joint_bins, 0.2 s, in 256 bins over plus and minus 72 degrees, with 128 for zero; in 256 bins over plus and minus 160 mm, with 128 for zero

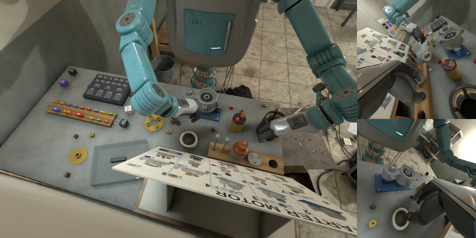R joints 87 -2 -74 34 107 -92 -93, 535 5 132, 0 0 -100, -63 78 0, 35, tips 15 22 124, 21 72 125, 4 72 125. L joints 52 42 -22 83 82 -90 -44, 533 288 138, -6 -6 -100, -44 90 -3, 30, tips 15 -24 124, 24 -69 126, 6 -69 125. Torso joints 288. Base. Camera 847 83 668, -49 -16 -85, -26 97 -4

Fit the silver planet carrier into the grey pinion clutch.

128 128 128 128 128 128 128 95 128 128 128 128 128 128 128 128 128 135 120 124 110 123 132 120 79 128 128 128 128 128 128 128 128 128 128 128 128 128
